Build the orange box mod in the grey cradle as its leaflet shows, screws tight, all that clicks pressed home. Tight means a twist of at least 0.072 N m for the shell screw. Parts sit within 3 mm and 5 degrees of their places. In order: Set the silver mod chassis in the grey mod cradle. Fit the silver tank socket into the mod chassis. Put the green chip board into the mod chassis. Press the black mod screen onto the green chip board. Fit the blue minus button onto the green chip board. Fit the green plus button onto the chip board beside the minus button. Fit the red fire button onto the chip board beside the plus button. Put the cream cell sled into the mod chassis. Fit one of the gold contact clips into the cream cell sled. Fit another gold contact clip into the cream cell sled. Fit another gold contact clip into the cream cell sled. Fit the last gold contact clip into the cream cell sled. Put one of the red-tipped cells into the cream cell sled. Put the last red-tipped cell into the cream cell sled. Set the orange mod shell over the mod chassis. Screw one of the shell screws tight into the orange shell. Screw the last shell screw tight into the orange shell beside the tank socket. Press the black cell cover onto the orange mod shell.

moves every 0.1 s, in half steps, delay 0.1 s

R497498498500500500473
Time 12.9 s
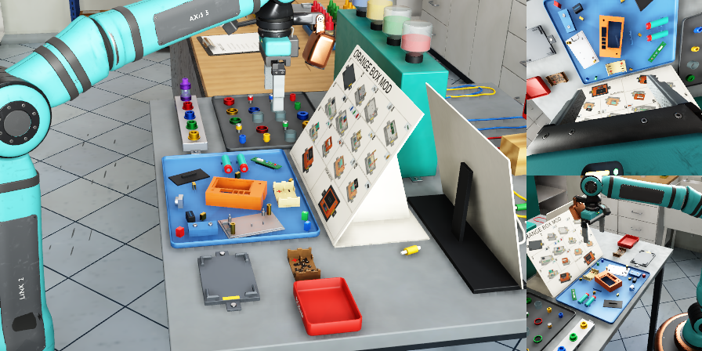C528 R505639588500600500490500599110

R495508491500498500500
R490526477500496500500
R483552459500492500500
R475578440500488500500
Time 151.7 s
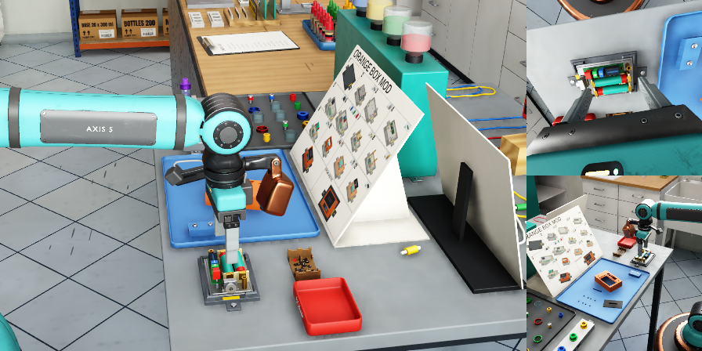C528 R483680522500600500468500595083

R502492570500420500500
R501496574500418500500
R501498574500418500500
R501498574500416500500
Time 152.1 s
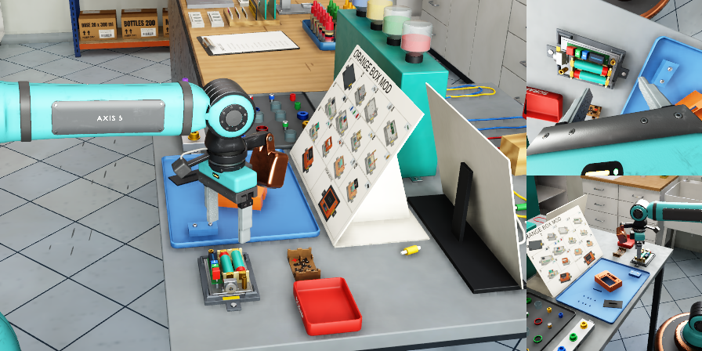C528 R484679533500600499429501570083

R502498572502416501500
R502498572502416501500
R504498574502418501500
R503498575503418500500
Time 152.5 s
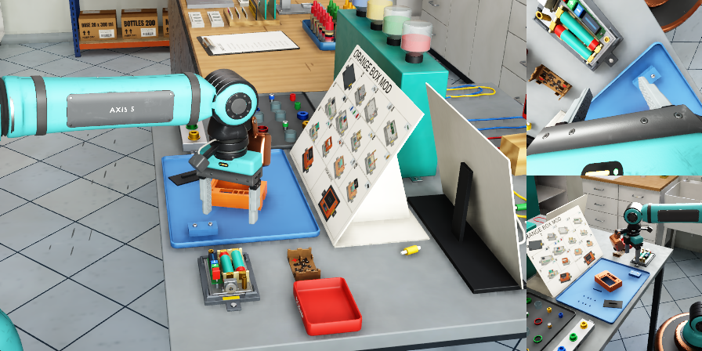C528 R484679546500600499404500528083

R501498574503416500500
R502500572502416501500
R502498572500416500500
R502498572500418500500
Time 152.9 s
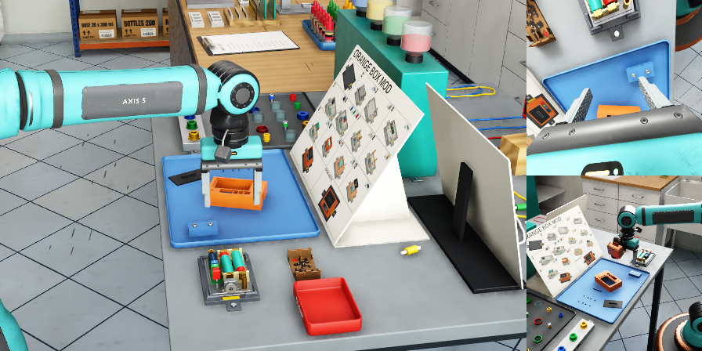C528 R485679557500600500401500486083

R501498574500418500500
R502498572502418501500
R502498572502416501500
R502498572502416501500
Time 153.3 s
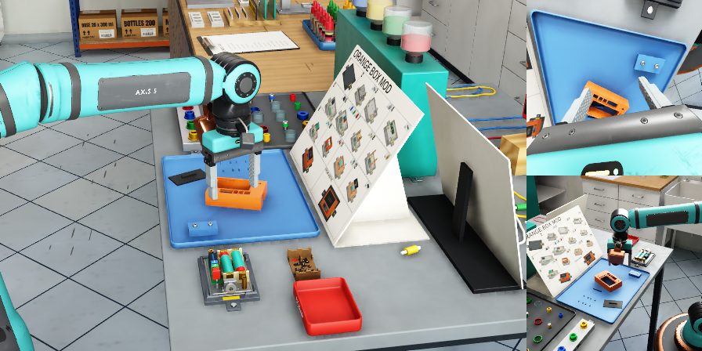C528 R486679569500600499419500442083

R502498572500416500500
R502500572500418500500
R502502570500422500500
R500516556502438501500
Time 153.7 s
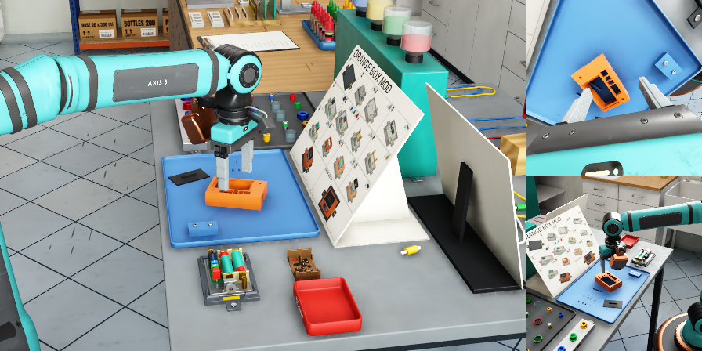C528 R486680583500600499461499408083

R501526538503456500500
R500524520503474500500
hold
hold
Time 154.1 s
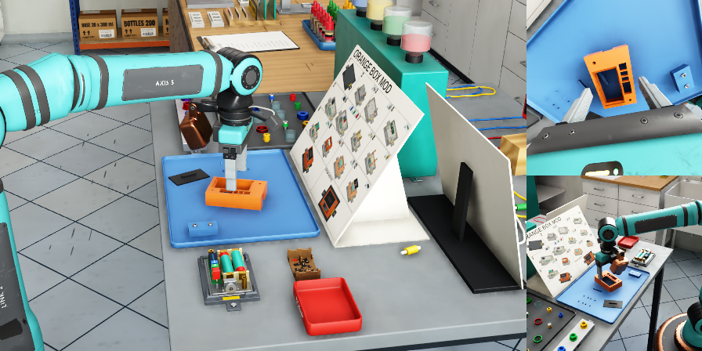C528 R487683588500600500480500402083

R498498499500500500500
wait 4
R498498496
hold
hold
hold
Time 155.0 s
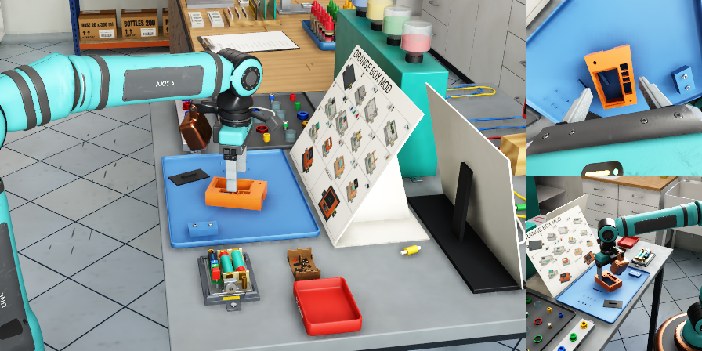C528 R487684588500600500480500402083

R500512497
R500526497
R500536497
R497536498
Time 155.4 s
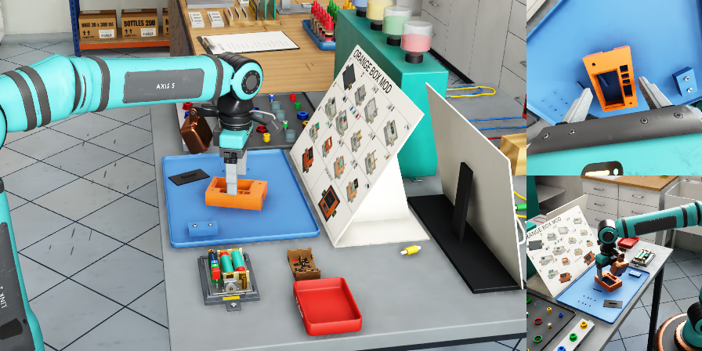C528 R487687588500600500480500402083

R497528498
R497520498
hold
hold
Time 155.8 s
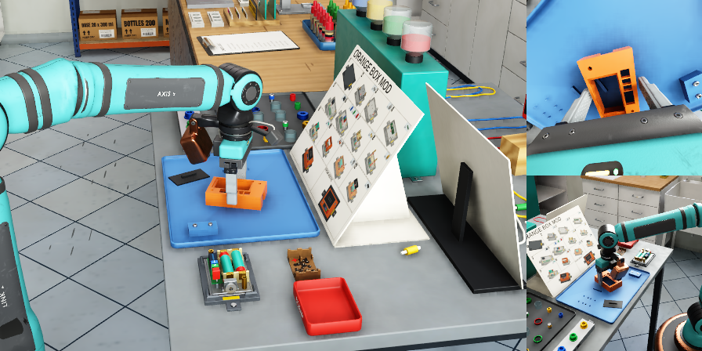C528 R487692588500600500480500402083

hold
R498498499500500500460
R498498499500500500460
R498498499500500500460
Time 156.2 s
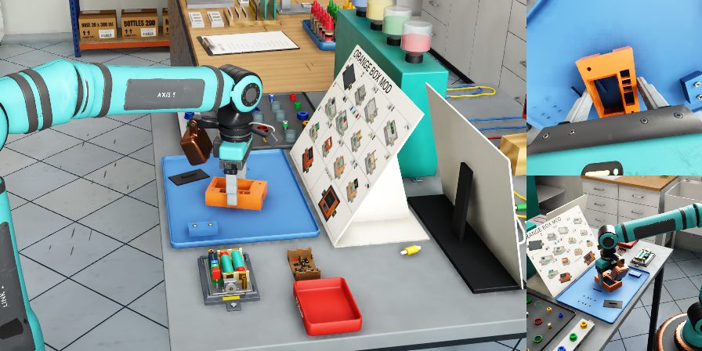C528 R487692588500600500480500402074

R498498499500500500490
R498498499500500500490
R498498499500500500490
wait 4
R500468497
R498440496500502500500
R498420486500506500500
R497422468500514500500
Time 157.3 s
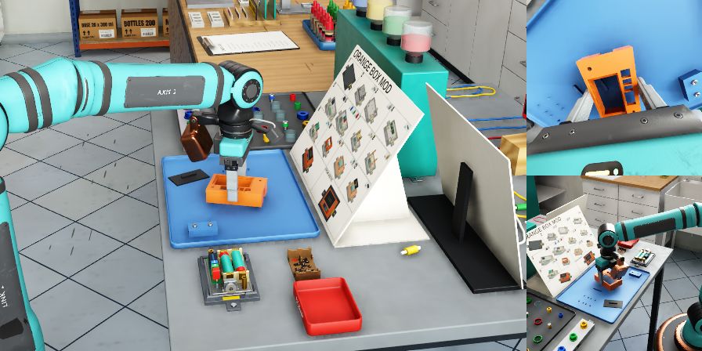C528 R487688588500600500480500402074

R496446436500530500500
R493468404500546500500
R493488375500558500500
R491494361498566499500
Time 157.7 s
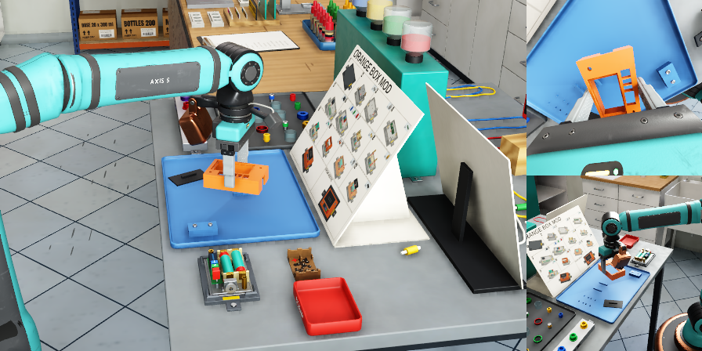C528 R486678579500600500466500406074

R493498355498568499500
R491498354498570499500
R491498354498570499500
R491498354498570499500
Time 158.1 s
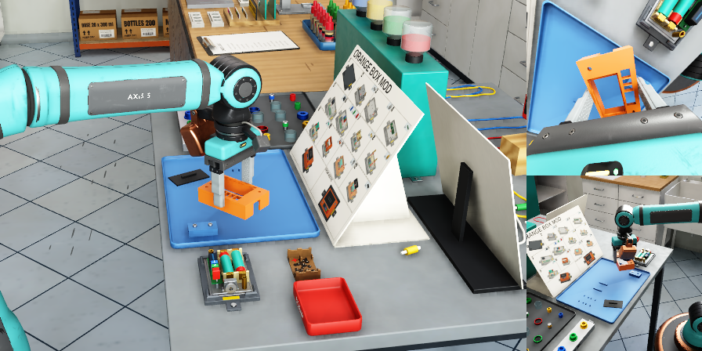C528 R485678553500600501430500429074

R493498355498570499500
R492498357498568499500
R493498371497562500500
R493500388497554500500
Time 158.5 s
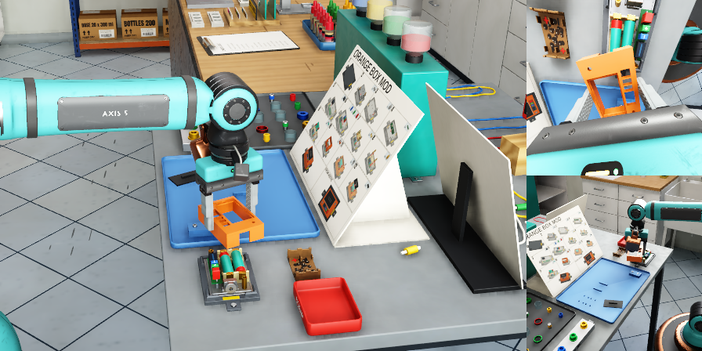C528 R484678532500600501409500458074

R495508418497540500500
R497516445498526499500
R498514470498514499500
hold
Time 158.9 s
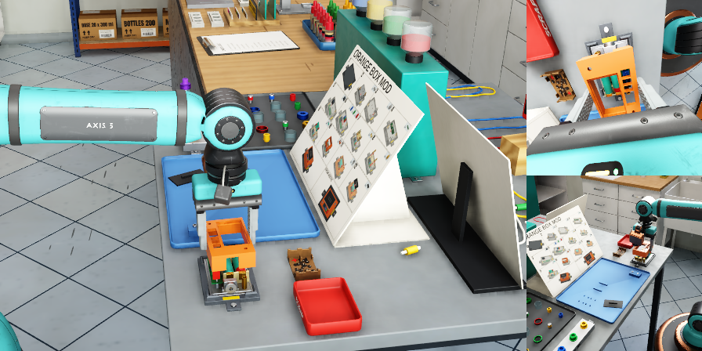C528 R484680516500600500401500484074

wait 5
R499498502
hold
hold
hold
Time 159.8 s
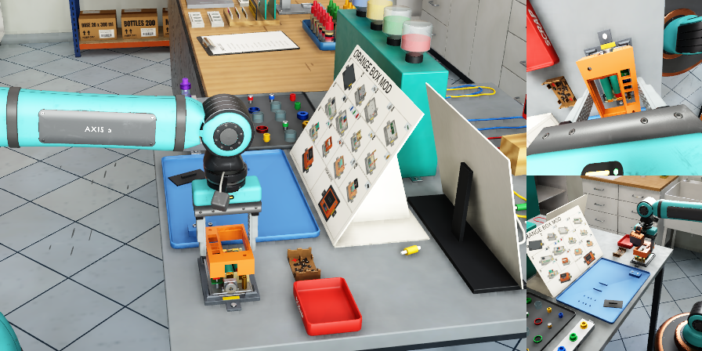C528 R484681515500600500401500485074

R497500500
R497504500500502500500
R497516500
R497528500
R497536500
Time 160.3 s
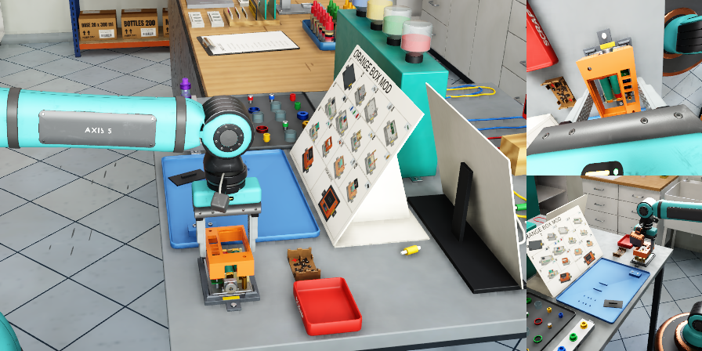C528 R483682515500600500401500486074

R497536500
R497530500
R500524500
R498514499
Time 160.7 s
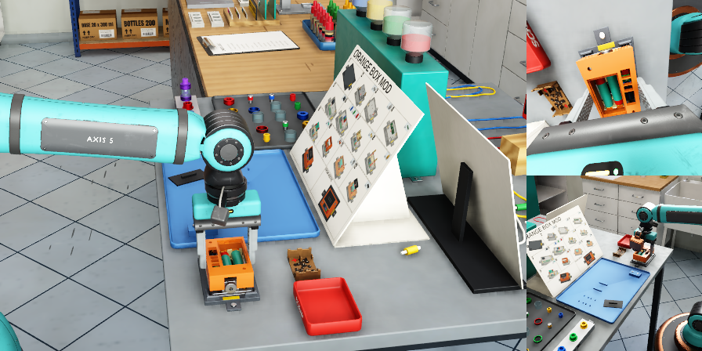C528 R483688515500600500401500486074

hold
hold
hold
hold
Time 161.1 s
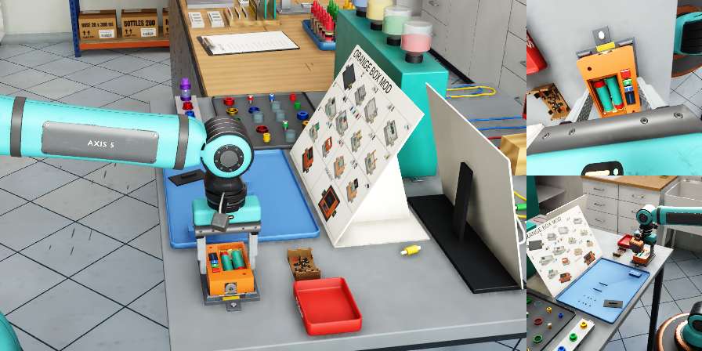C528 R483690515500600500401500486074

R497504500
R497508500
R500514500
R500518500500500500500
R500520500
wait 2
R498510499
R498500499
hold
R498500499500500500510
R499500502500500500508
R499498502
